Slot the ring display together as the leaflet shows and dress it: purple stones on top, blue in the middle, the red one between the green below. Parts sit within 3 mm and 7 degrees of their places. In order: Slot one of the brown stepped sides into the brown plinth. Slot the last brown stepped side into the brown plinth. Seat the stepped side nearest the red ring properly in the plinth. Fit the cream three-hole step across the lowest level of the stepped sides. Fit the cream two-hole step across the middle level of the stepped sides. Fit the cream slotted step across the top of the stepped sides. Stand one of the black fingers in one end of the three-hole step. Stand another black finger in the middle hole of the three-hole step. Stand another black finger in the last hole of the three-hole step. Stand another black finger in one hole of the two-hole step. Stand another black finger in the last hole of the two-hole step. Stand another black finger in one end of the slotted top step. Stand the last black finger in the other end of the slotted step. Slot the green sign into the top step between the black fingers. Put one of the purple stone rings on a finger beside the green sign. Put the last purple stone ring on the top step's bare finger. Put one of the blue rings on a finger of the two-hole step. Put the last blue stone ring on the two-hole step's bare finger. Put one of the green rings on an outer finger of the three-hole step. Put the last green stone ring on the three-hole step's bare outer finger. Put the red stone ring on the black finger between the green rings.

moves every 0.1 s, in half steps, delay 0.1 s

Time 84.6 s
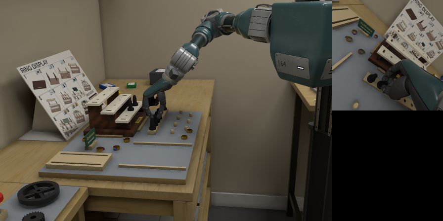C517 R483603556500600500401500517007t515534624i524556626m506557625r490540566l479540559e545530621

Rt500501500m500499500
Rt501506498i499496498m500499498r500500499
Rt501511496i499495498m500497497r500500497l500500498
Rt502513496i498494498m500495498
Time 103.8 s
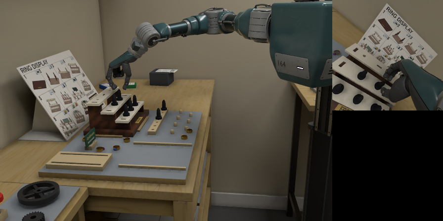C517 R450580582494600502402493516024t515527624i524567625m506566625r490540565l478540558e547528622

R597486551499500496500e603526526
R604500554e612524519
R605514552499500496500e616520512
R603526552499500496500e621514504
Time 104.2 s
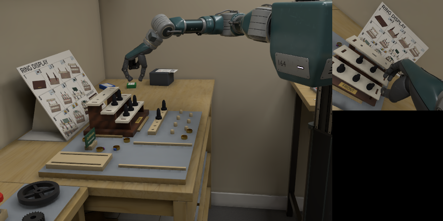C517 R467576590496600501401495516024t515527624i524567625m506566625r490541566l478540559e566532626

R596544547499500496500e612516495
R584562543499500496500e599508490
R558582528499500496500e563510490
R535596518e530512493
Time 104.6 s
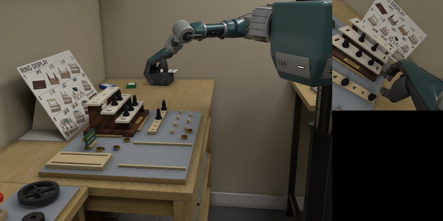C517 R486584600498600500401498516024t515527624i524567625m506566625r490541566l478540559e589535626

R513588506e505514497
R504568501
R501536496
R501514496
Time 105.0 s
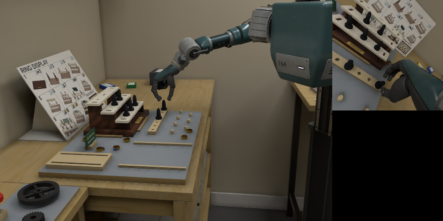C517 R491602603499600500401500516024t515527624i524567625m506566625r490541566l478540559e593537625

hold
hold
hold
Rt500505500i500495500m500496500
R500498498
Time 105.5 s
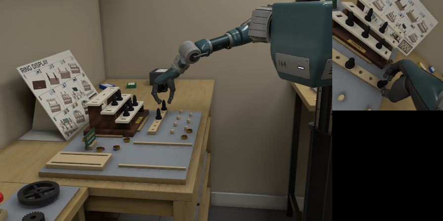C517 R491604602499600500401499516024t515528624i524567625m506566625r490541566l478540559e592538625

Ri500495500m500496500
Rt500504500i500495500m500496500
Rt500504500i500495500m500496500
Rt500504500i499494500m500496500
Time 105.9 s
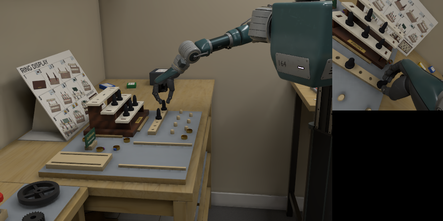C517 R491603602499600500401499517011t515533624i524560626m506560625r490541566l478540559e592538625

Rt500504500i499494500m500496500
Rt500499500i500499499m500496500
Rt500501499i500497499m499500500
Rt501507498i499496499m500499499
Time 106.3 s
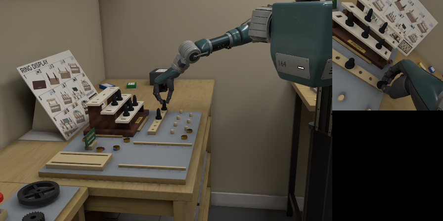C517 R491603602499600500401499517007t515534625i524556626m506556625r490541566l478540559e592538625

Rt501511497i499495499m500498499r500500497l501500498
Rm500497499
R496484497t501508498i499494498r500500497l501501497
R490458496m500496498r500500497
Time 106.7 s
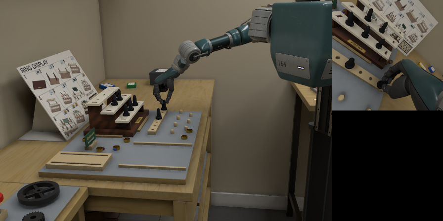C517 R491603602499600500401499517005t515537624i524556626m506557625r490541563l479540557e592538625

R475432492l501500498e483490505
R456420486t501508497r500500497l500500498e460494507
R436422481502500502500t502509497l500500498e434496507
R422430479r500501497l500500498e416492506
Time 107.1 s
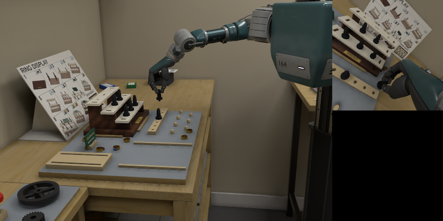C517 R485590601499600500401499517004t515536624i524555626m507557625r490540560l479540554e588536626

R415440475r500501497l500501498e406490502
R409448474500500502500
R407456474
R405464474502500502500r500501499l500501499
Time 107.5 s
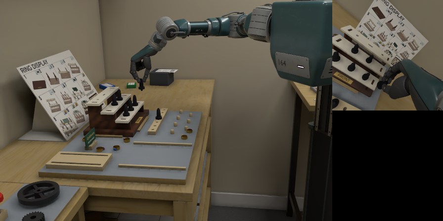C517 R467578597498600500401498517004t515536624i524555626m507557625r490541557l478541552e571534627

R405470474
R403478473501500504500
R413488475t502510497i498494498m499496498r500501499
R432502480t502511497m499495498
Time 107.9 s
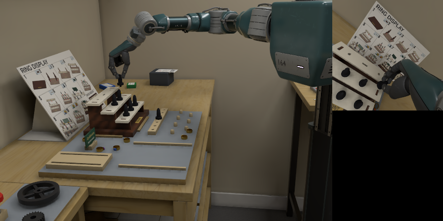C517 R447573592497600501401497516004t515536624i524555626m506557625r490542556l478542551e551529623

R459508489
R485506495502500502500i498493497
hold
hold
